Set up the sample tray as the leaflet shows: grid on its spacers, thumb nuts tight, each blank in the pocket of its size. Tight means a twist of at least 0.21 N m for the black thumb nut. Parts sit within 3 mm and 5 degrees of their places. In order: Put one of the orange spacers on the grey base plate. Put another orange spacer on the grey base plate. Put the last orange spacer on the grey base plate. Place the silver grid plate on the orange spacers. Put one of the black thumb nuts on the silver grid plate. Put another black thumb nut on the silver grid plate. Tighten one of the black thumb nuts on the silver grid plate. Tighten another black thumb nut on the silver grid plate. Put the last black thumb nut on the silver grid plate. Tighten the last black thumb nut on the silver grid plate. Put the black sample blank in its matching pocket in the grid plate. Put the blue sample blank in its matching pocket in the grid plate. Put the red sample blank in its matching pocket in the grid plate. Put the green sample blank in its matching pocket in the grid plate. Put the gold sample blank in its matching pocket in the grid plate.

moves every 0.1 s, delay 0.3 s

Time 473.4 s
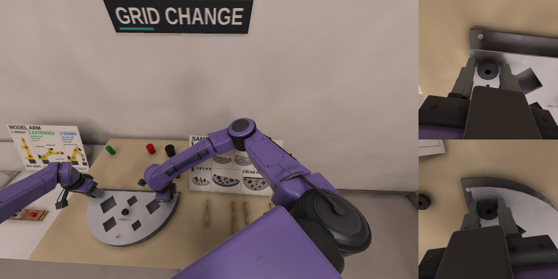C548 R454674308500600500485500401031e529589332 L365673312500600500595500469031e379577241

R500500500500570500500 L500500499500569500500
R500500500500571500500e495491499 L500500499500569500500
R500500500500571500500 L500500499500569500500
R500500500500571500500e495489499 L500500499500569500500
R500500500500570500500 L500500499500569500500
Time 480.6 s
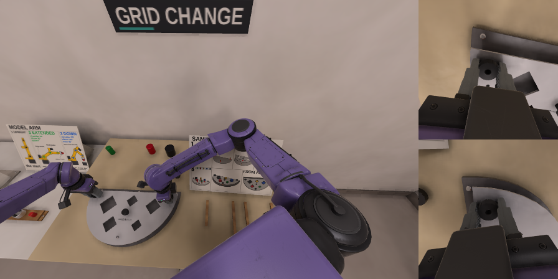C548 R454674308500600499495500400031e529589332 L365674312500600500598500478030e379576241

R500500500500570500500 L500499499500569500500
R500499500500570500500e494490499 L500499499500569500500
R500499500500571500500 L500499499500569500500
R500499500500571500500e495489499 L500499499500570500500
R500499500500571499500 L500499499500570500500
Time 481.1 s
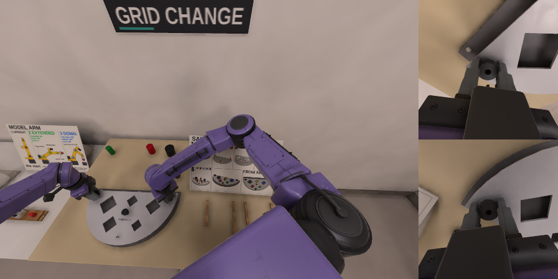C548 R454674308500600500414500449031e527584331 L365674312500600500537500407030e379576240

R500499500500570499500e494490498 L500499499500570500500
R500499500500570500500 L500499499500569500500
R500499500500570500500 L500499499500569500500
R500499500499570500500e493485497 L500499499500569500500
R500499500499570500500 L500499498500569500500
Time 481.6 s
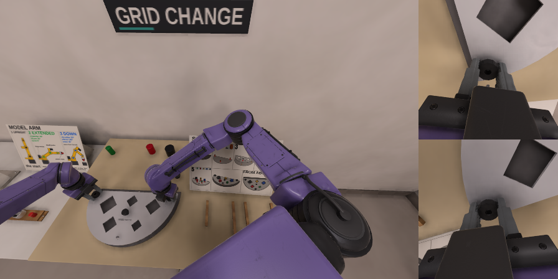C548 R454674308500600500410500543031e525580331 L365674312500600500444500417030e379577240

R500499500499571500500e492487496 L500499498500569500500
R500499501499571500500 L500499498500569500500
R500499501499571500500e492485495 L500499498500569500500
R500499501499570500500e491484494 L500499498500570500500
R500499501499570500500e491486494 L499499498500570500500
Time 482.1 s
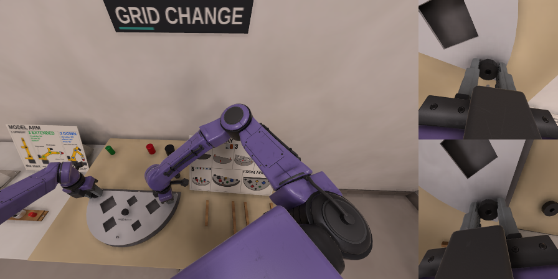C548 R454674308500600500486500599031e521573329 L365674312500600500400500499030e379577240

R500499501499570500500 L499499498500570500500
R500499501500570500500e490484492 L499499498500569500500
R500499501500570500500 L499499498500569500500
R500498501500570500500e489484490 L499499498500569500500
R500498501500571500500 L499499499500569500500
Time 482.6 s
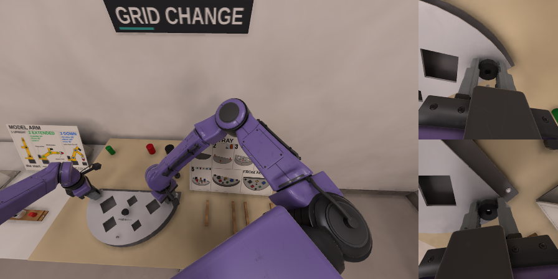C548 R454674308500600500568500574031e518568327 L365674312500600500435500576030e379577240

R500498501500571500500 L499499499500569500500
R500498501500571500500e485480484 L499499499500569500500
R500498501500567500500 L499499499500566500500
R500498501500548500500e487484484 L499499499500548500500
R500498501500527500500 L499498499500527500500
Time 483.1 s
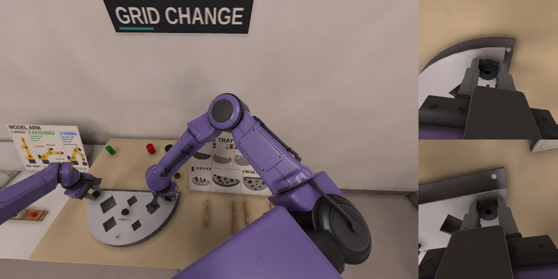C548 R454674308500600500597500475031e511559321 L365674312500600500535500594030e379577240

hold
hold
hold
hold
R500498501500478500515 L499498499500478500515
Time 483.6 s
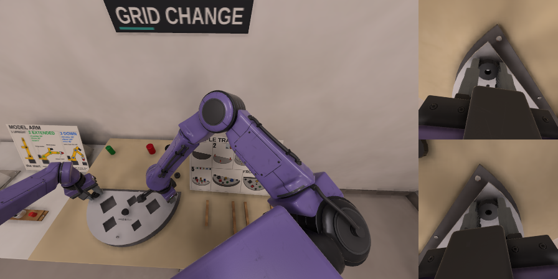C548 R454674308500600499571500429031e508555317 L365674312500600499577500563030e379577240

R500498501501456500512e511511513 L499498499500456500512
R500499500500437500500 L500499500500438500500
R501501500500431500500e515521518 L501500501500432500500
R500501500500430500500e516521517 L501500501500431500500
R500500500500430500500 L500500500500431500500
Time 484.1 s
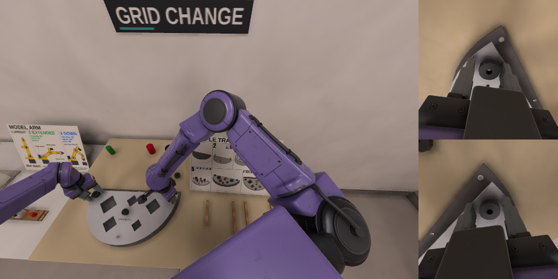C548 R454674308500600500582500443043e509556319 L365674312500600500565500576042e379577240

R500500499501430500500e514519513 L500500499500431500500
R500500499501430500500 L500500499500431500500
R500500500501430500500e513520511 L500500500500431500500
R500500500500430500500 L500500500500431500500
R501500500500430500500e512520509 L500500501500430500500
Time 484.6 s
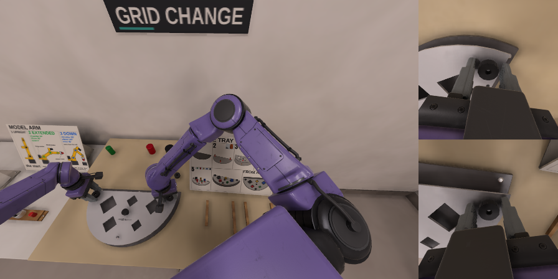C548 R454674308500600500590500545043e516565326 L365674312500600500466500594042e379577240

R501500500500430500500 L500500500500430500500
R500500500500430500500e510516506 L500500500500430500500
R500500500500430500500e509515505 L500499500500431500500
R500500500500430500500e509517505 L500499500500431500500e501497501
R500500500500430500500 L500499500499431500500
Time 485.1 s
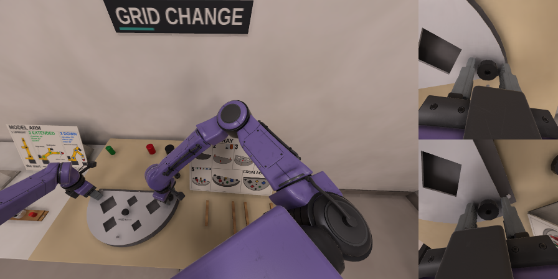C548 R454674308500600500513500599043e521573329 L365674312501600500403501525042e379578240

R501500500501430500500e507515503 L501500500499431500500
R500500500501430501500 L501500500499431500500
R500500499500430501500e508515503 L501500500500431500500
R500500499500430500500 L500499500500431501500
R500500500500430500500e507514502 L500500499500431501500
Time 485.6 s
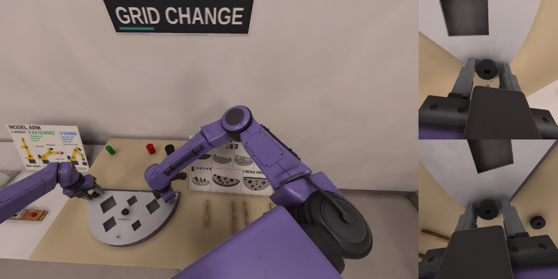C548 R454674308500600500425501566043e524579331 L365674312501600500425500434042e379577241

R500500500500430500500 L500500500500430500500
R500500500500430500500e506514501 L500500500500430500500
R500500500500430501500 L500500500500430500500
R500500500500430501500e507513501 L500500500500431500500
R501500500500430501500e507512501 L500500500500431500500
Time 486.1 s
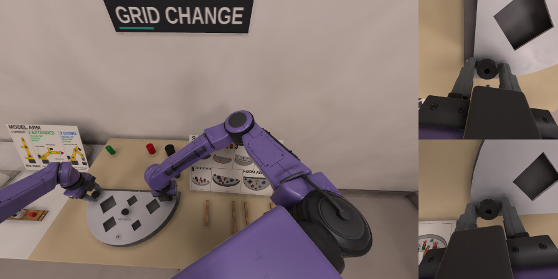C548 R454673308500600500401500483043e526582331 L365673312500600500502500400042e379576241

R500500500500430500500 L501500500500431500500
R500500500500429500500e506512500 L500500500500431500500
R500500500500429500500 L500500500500431500500
R500500500500433501500e506511500 L500500499500434500500
R500500500500452501500 L500500499500452500500
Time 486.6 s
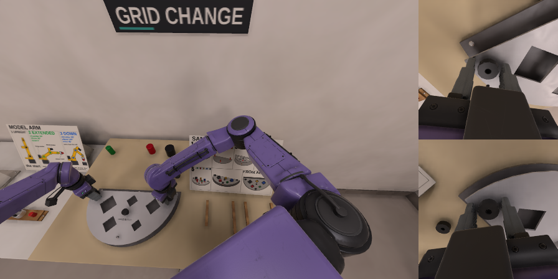C548 R454674308500600500468500405043e528588332 L365674312500600500589500454042e379576241

hold
R501500500500490500500 L500499500
hold
hold
hold
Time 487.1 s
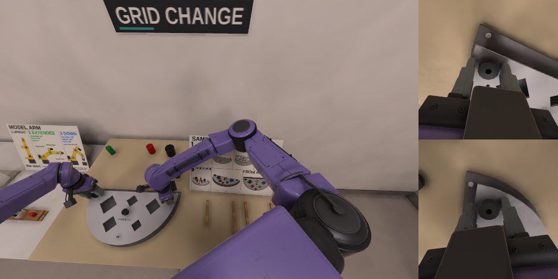C548 R454674308500600500539500408043e530591332 L365674312500600500598500522042e379576241

R500500500500522500460e499498500 L500500500500521500460
R500500500500544500460 L500500500500543500460
R500500500500563500468e496492500 L500500500500561500463
R500500500500569500500 L500500500500567500500
R500500500500570500500e495490500 L500500500500569500500
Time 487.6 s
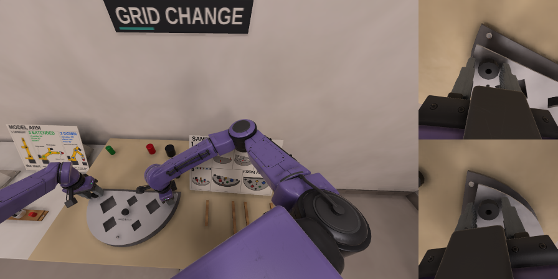C548 R454674308500600499531499405031e530590332 L365674312500600500599500513031e379576241

R500500500500570499500e496491500 L500500500500569500500
R500500500500570499500 L500500500500570500500
R500500501500570499500e494491499 L500500499500569500500
R500500501500570500500 L500500499500570500500
R500500501500570500500e494488499 L500500499500569500500
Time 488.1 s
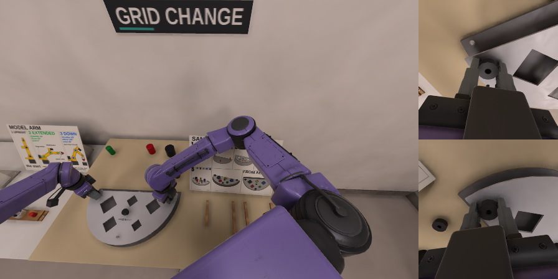C548 R454674308500600500440500420031e528586332 L365674312500600500570500428030e379577241

R500500501500571500500e495489499 L500500499500569500500
R500500501500571499500 L501500499500569500500
R500500501500571499500e494488498 L501500499500569500500
R500500501500570499500 L500500499500570500500
R500500501500570499500e493488498 L500500499500570500500
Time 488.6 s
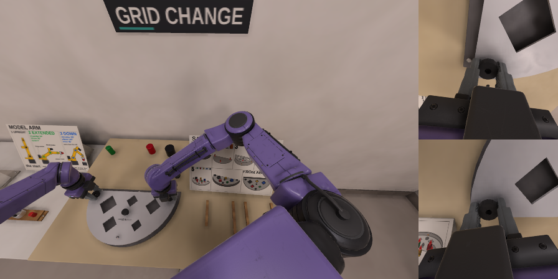C548 R454674308500600500400500505031e526581331 L365674312500600500480500402030e379577241

R500500501500570499500 L500500498500570500500
R500500501499570500500e493488497 L500500498500569500500
R500500501499570500500 L500500498500569500500
R500500501499571500500e493486496 L500500498500569500500
R501500501500571500500 L500500498500570500500
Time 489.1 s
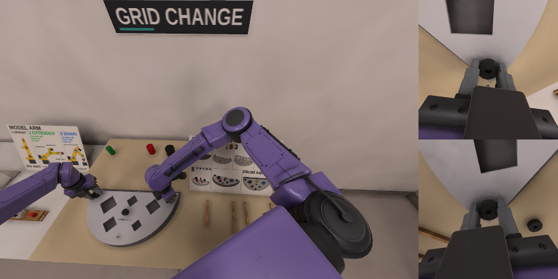C548 R454674308500600500441500581031e523577330 L365674312500600500412500453030e379577241

R501500501500571499500e491485494 L500500498500570500500
R500500501499570500500 L499500498500570500500
R500500501499570500500e489484492 L499500499500571500500
R500500500499571500500e489483491 L500501500500571500500
R500500500500572500500 L501501500500571500500
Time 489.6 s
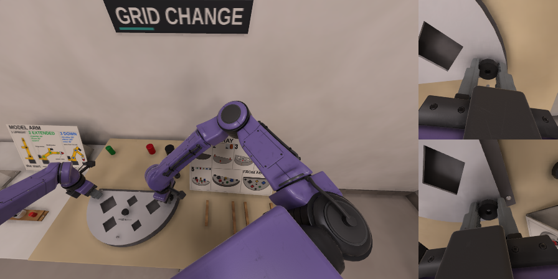C548 R454674308500600500543500590031e519570328 L365674312500600500415500553031e379577240

R501500500500571500500e488482489 L502501500500570501500
R500499499500571500500 L501500499500571500500
R500499500500572500500e486482486 L500500499499571500500
R500499500500572500500 L500500499499570500500
R500499500500567500500 L501500499500568500500
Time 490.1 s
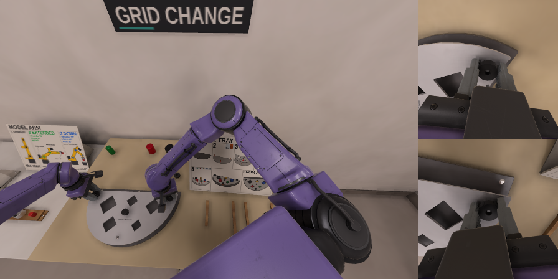C548 R454674308500600500599500515032e514562324 L365674312500600500496500600031e379577240

R499499500500550500500 L500500499500549500500
R499499500500528500500 L499500499500528500500
R499499500500511501500
hold
hold
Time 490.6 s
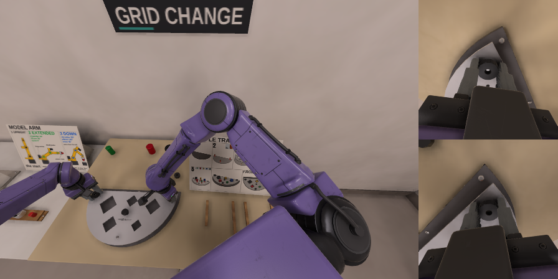C548 R454674308501600500575499434031e508556317 L365674312500600500573500568032e379578240

hold
R499499500500502500515 L499500499500501500514
R499499500500502500512 L499500499500501500512
R499499500500501500500
hold
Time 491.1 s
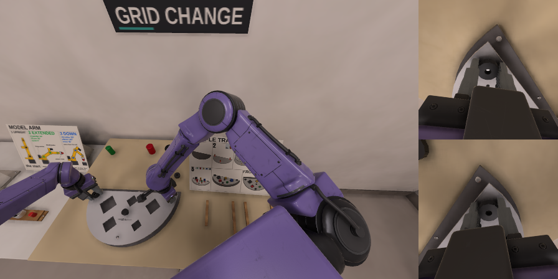C548 R454674308500600500571500430042e508555317 L365674312500600500577500564036e379578240

R500495500 L501495500
R501486500 L501486501
R504471502e507474493 L507476503500496500500
R510457506500499500500e514460490 L518468506500490500500
R518448512500498500532e524452490 L523471507500475500500
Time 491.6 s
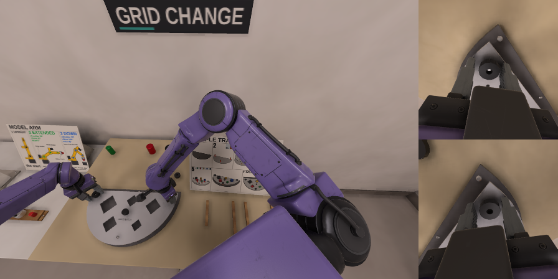C548 R454673308500600500571500429042e508554317 L365673312500600500577500563043e379577240

R527443518500498500500e538454497 L518480505500457500500
R535443523500497500500e550460503 L509491503500442500500
R539444526e559465506 L503497501500434500500
R541446528500497499500e563471505 L501500501500431500500
R542447528 L500500500500430500500
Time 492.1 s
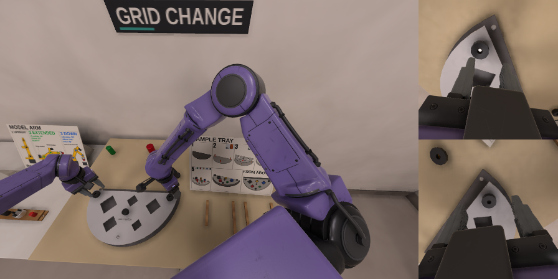C548 R461653313499600500572501431074e519537315 L371663314500600500547500588043e379571239

R543447528500497499500 L500500500500429500500
R543447528499497499500 L500499500500429500500
R543447528499497499500e563488494 L500499500500429500500
R543447529499497499500e561492492 L500500500500430500500
R544451530500497499500e559497490 L500500500500430500500
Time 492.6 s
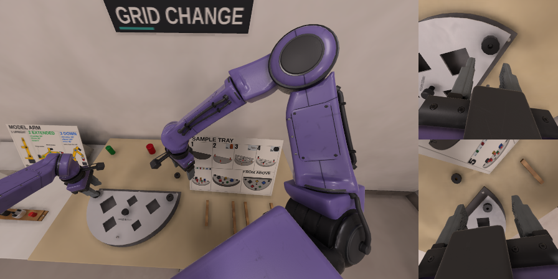C548 R478631324499600500575501434074e545526315 L371663314500600500453500588043e379571239

R548459532500497499500e556501490 L500500500500430500500
R552470535e553508491 L511499503500437500500
R557480538500498499500e551513493 L531497510500450500500e506493510
R560489541500497499500e549518494 L551497517500463500515
R562493542e546521495 L562498521500470501500
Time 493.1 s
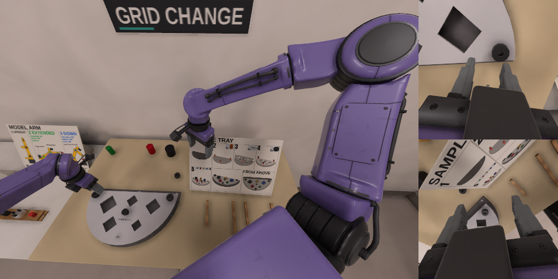C548 R496613337499600500577501437074e570525311 L371663314500600500401501511043e379571239

R561495541500497499500e541522495 L566501522500473500500
R558496539500497499500e536522495 L566503522500474500500
R550496533e528519495 L566504521500474500500
R540497526500497498500e520516497 L566504521500474500500
R527498518 L566503521500474500500
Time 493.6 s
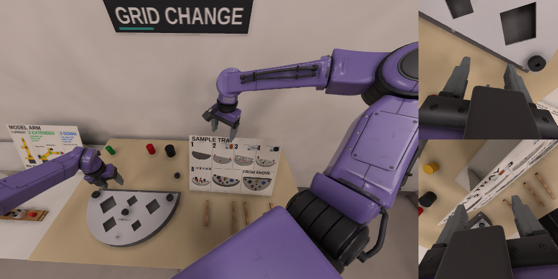C548 R519609353499600500580501440074e588533308 L394663322500600500406500465058e384569248

R515500510 L566503522500474500500
R507500505 L565504522500474500500
L566505522501474499500
L565508521501474499500
L565512521501474500500
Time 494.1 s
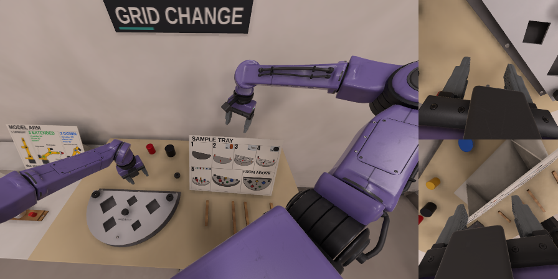C548 R530608360500600500581500442074e594537307 L418664329500600499423499437058e392570258

L561517520500474500500
L555522518500474500500
L545523515500474500500
L534522511501474500500
L521516507501479500500
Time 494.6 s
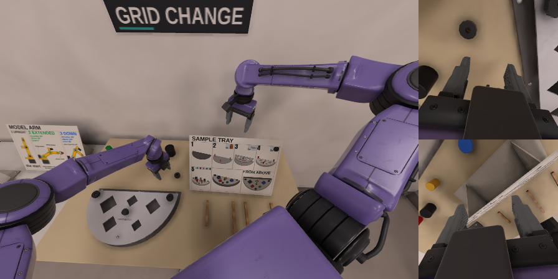C548 R530608360500600500581499442074e594537307 L446669339500600499454499411058e412578272

L511509503501486500500
hold
hold
hold
hold
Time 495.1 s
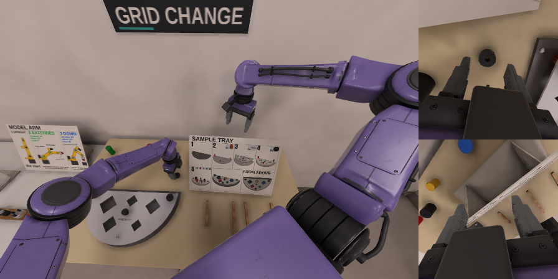C548 R530608360500600500581499442074e594537307 L456676341500600499479499402058e421584275

L499508501
L499516501
L500522501
L500523500
L500519500
L500514500
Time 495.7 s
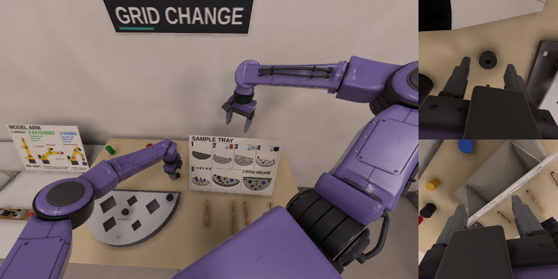C548 R530608360500600500581499442074e594537307 L456679342500600499479499402058e422587275

L500508500
L500505500
hold
hold
hold
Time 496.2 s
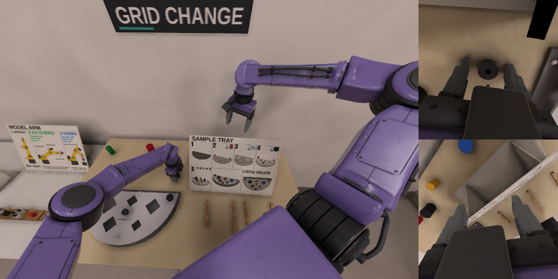C548 R530608360500600500581499442074e594537307 L456685342500600500479500402058e424591275

L500500500500500500460
L500500500500500500460
L500500500500500500460
L500500500500500500469
L500499500
L500494499
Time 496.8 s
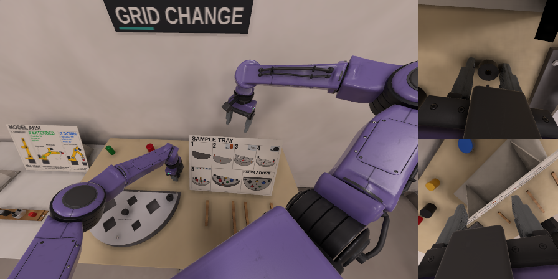C548 R530608360500600500581499442074e594537307 L456685342500600500479500402030e424591275

L500487499
L499477500
L500471500
L500470500
L500474500
L500483500
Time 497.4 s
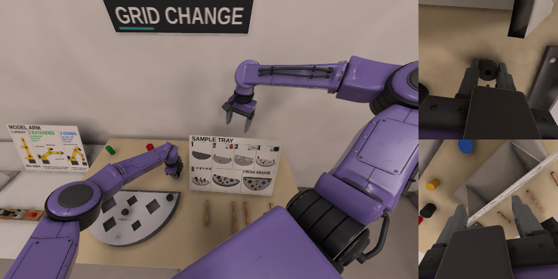C548 R530608360500600500581499442074e594537307 L456682342500600500479500402030e423589275

L500491500
hold
hold
hold
L495495492500493500500
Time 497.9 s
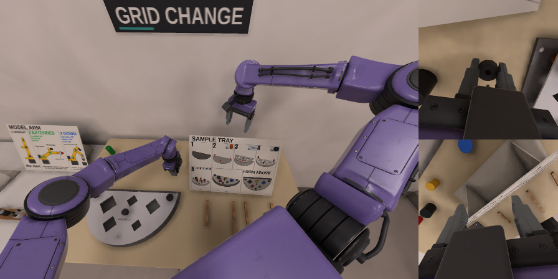C548 R530608360500600500581499442074e594537307 L456673342500600500479500402030e420582275

L489490483500486500500
L479484469500481500500
L472481458500479499500
L465480448500478499500e447468469
L462481442499478500500
L460485439499478500500
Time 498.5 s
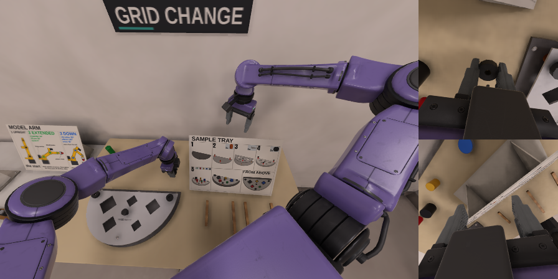C548 R530608360500600499581499442074e593537307 L452670336500600500493500400030e410577270

L460488437499478500500
L459491437499477500500
L458492436499477500500
L458494436498477500500
L458495436498478500500
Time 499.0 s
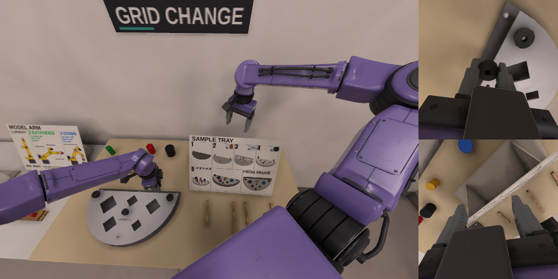C548 R530608360500600499581499442074e594537307 L436663313500600501524501403030e389566253

L458497436499478500500
L459499437499478500500
L461504440499477500500
L465509446499477500500
L474516459499478500500
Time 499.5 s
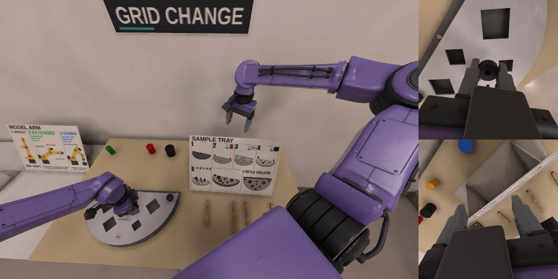C548 R530608360500600499581499442074e594537307 L419661288500600501553500415030e375563227

L484520474499479500500
L492517487499485501500
hold
hold
L500501500500499500500
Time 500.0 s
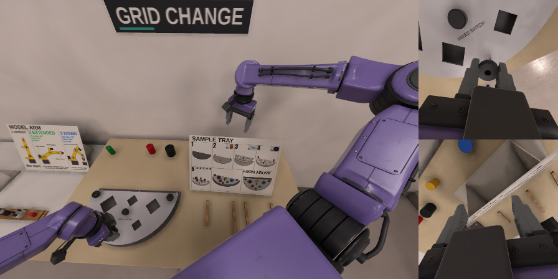C548 R530608360500600500581500442074e594537308 L408666271501600500576499435030e371568209

hold
hold
L501504500
L501509500
L501512500
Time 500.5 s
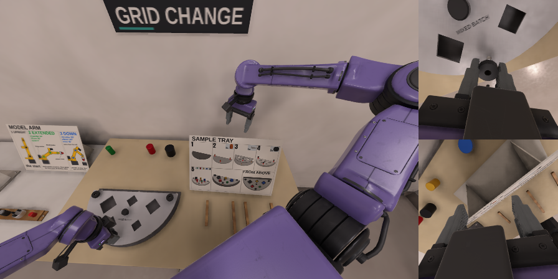C548 R530608360500600500581499442074e594537308 L407667270500600500579500439030e371568209

L500513500
L500511499
L500510500
L500507500
L500505500500504500500
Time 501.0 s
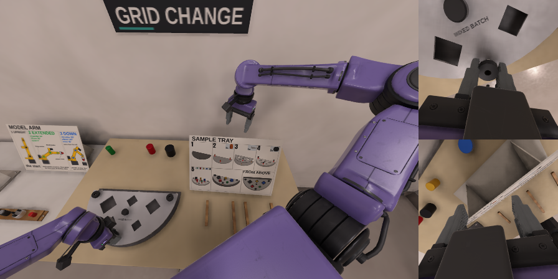C548 R530608360500600500581499442074e594537307 L408671270500600500579500439030e371569211

L500503500500523500500
L500501500500545500500
L500501500500563500500
L500501500500571500500e504484514
L500501500500573500500
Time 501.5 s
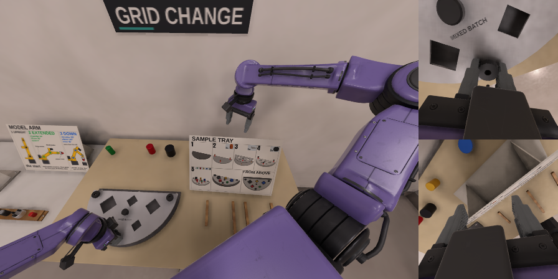C548 R530608360500600500581500442074e594537308 L407673270500600500572500430030e371569213

L500501499500574500500
L500501499500574500500
L500501499500574500500
L500501499500574500500
L500501499500574500500
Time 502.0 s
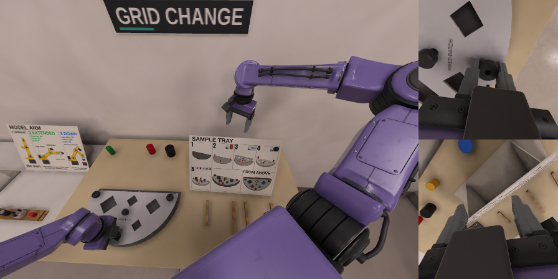C548 R530608360500600500581499442074e594538308 L407674270500600500482500402030e373563218

L500501499500574500500
L500501499500573500500
L500501499500573500500e511483518
L500501499500573500500
L500502499500573500500
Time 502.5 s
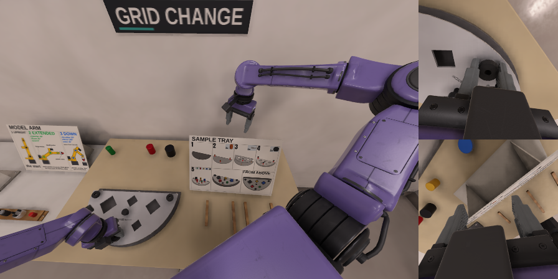C548 R530608360500600500581499442074e594537308 L407674270500600500406500465030e376557223

L500502499500573500500
L500502499500573500500
L500502499500574500500
L499502499500574500500
L499502499500574500500
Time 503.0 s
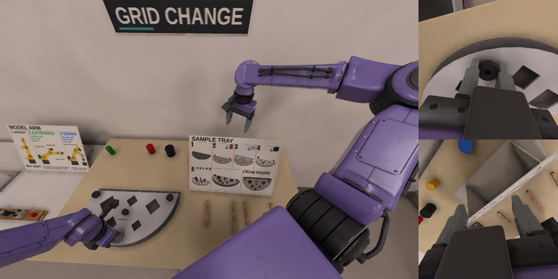C548 R530608360500600500581499442074e594537307 L407674270500600500415500553030e379551229

L499502499500573500500
L499502499500573500500
L499502499500573500500
L499502499500574500500
L499502499500574500500
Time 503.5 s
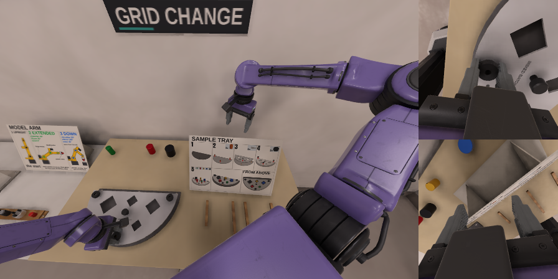C548 R530608360500600500581500442074e593537307 L407674270500600500512500599030e384546235

L500502500500573500500
L500502500500573500500
L500502500500569500500
L500502500500551500500
hold
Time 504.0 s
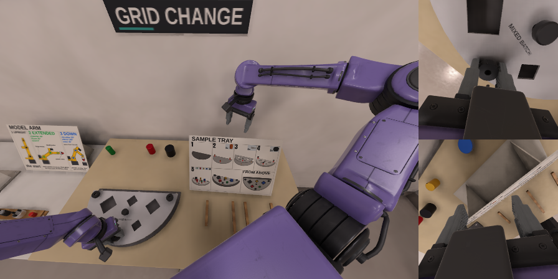C548 R530608360500600500581499442074e594537308 L407674270500600500591500541030e387543238

L500502500500511500500
hold
hold
hold
L500502500500477500515e500501501
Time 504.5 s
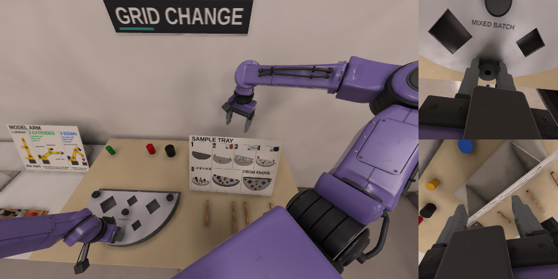C548 R530608360500600500581499442074e594537308 L407674270500600500599500487030e389543240

L500501500500455500512
L500501500500436500500
L500499500500430500500
L500500500500428500500e493504493
L500500500500428500500
